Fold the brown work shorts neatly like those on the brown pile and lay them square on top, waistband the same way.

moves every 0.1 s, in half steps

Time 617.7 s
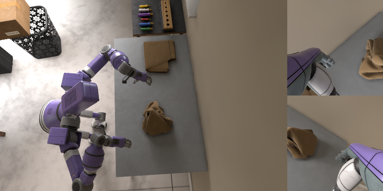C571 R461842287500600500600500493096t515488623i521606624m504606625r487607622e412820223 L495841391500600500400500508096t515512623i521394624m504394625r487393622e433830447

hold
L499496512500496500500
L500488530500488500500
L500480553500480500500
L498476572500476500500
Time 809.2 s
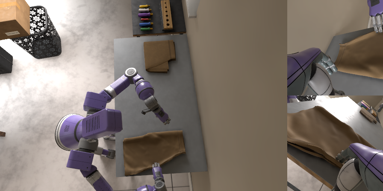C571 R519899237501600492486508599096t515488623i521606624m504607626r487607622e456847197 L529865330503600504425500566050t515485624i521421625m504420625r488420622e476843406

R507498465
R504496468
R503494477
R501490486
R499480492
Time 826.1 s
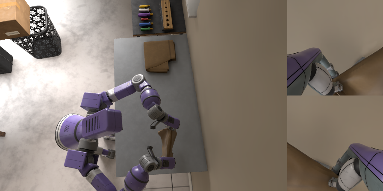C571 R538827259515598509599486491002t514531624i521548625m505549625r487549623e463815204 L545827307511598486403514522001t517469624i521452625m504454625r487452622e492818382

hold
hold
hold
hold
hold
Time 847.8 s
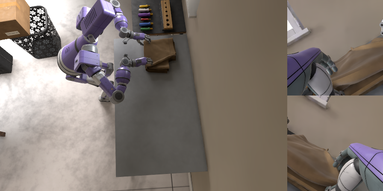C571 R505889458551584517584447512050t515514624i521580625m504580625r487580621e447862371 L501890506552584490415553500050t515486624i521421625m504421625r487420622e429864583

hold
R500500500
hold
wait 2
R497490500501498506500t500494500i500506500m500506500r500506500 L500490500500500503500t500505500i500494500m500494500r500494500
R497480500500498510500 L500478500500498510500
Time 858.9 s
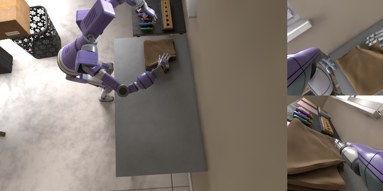C571 R534882449508598520541479589029t555604574i527643597m504654602r482645597e460855382 L506835519486599490401486499062t515492624i521415625m504415625r487414622e449825573

R474438498491528508500e490456470
R472436496493530510500
R471438495493530510500
R471438495493532510500
R471442498494532511500
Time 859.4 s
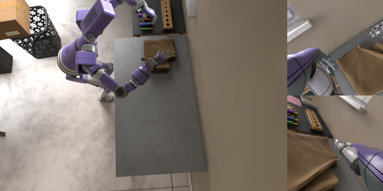C571 R526866447504599510565489575029t555604574i527643597m504654602r482645597e458845376 L506835519486599490401486499062t515492624i521415625m504415625r487414622e449825573

R471442498496532512500
R471444495497530513500
R471446495497530513500
R470448497497530513500
R470448497497532513500
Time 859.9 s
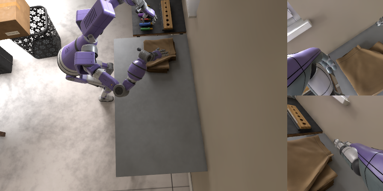C571 R517851446496600507585500553029t555604574i527643597m504654602r482645597e459836375 L506835519486599490401486499062t515492624i521415625m504415625r487414622e449825573

R471452495496532512500
R470454497496530512500e504460505
R471460498496528512500
R475466496497526510500
R481474498498520509500
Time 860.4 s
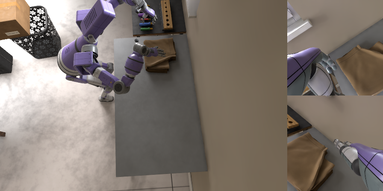C571 R510840445488599507595510530029t555604574i527643597m504654602r482645597e460826378 L506835519486599490401486499062t515492624i521415625m504415625r487414622e449826573

R484480498498514506500 L500500500
R491490498499508504500
hold
hold
hold
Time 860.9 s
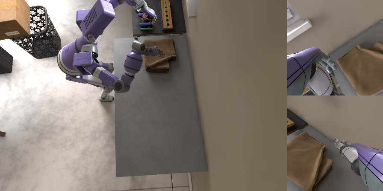C571 R507837445484598507597514520029t555604574i527643597m504654602r482645597e461824379 L506835519486599490401486499062t515492624i521415625m504415625r487414622e449826573

hold
hold
hold
hold
hold
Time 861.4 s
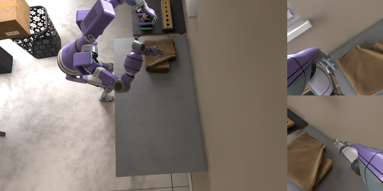C571 R507837445484598507597514521029t555604574i527643597m504654602r482645597e461824379 L506835519486599490401486499062t515492624i521415625m504415625r487414622e449826573

hold
hold
hold
hold
hold
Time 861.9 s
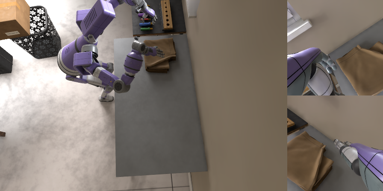C571 R507837445484598507597514521029t555604574i527643597m504654602r482645597e461824379 L506835519486599490401486499062t515492624i521415625m504415625r487414622e449826573

done
